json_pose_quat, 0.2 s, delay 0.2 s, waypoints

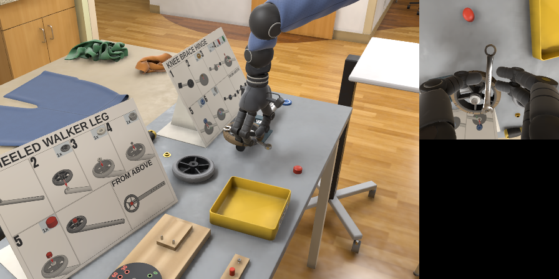R 737 -222 910, -1 0 -100, 4 100 0, 25, tips 0 -25 159, 15 22 160, -15 23 160. Base. Camera 116 740 1585, 55 -66 -51, -77 -64 1
{"arm": {"position": [0.737, -0.222, 0.910], "rotation": [0.003, -0.019, -1.000, 0.000], "gripper": 0.025, "thumb": [0.000, -0.025, 0.159], "index": [0.015, 0.022, 0.160], "middle": [-0.015, 0.023, 0.160]}, "base": [0.000, 0.000, 0.000]}

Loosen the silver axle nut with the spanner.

{"arm": {"position": [0.717, -0.224, 0.895], "rotation": [0.004, -0.019, -1.000, 0.000], "gripper": 0.027, "thumb": [0.000, -0.025, 0.158], "index": [0.015, 0.023, 0.160]}, "base": [-0.001, 0.000, 0.000]}
